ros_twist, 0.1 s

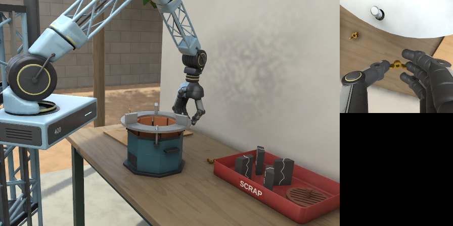R 478 545 158, -3 2 -100, -92 40 4, 33, tips 0 -26 175, 30 20 176, 0 30 179, -30 20 177. Base. Camera 679 -915 576, -19 95 -26, 98 21 5

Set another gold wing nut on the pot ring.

twist: {linear: {x: -0.021, y: -0.129, z: 0.202}, angular: {x: 0.00, y: 0.01, z: -1.77}}
gripper: {position: 0.018}
thumb: {thumb_x: 0.000, thumb_y: 0.000, thumb_z: 0.000}
index: {index_x: 0.000, index_y: 0.000, index_z: 0.000}
middle: {middle_x: 0.000, middle_y: 0.000, middle_z: 0.000}
ring: {ring_x: 0.000, ring_y: 0.000, ring_z: 0.000}
cmd_vel: {linear: {x: 0.000, y: 0.000}, angular: {z: 0.00}}
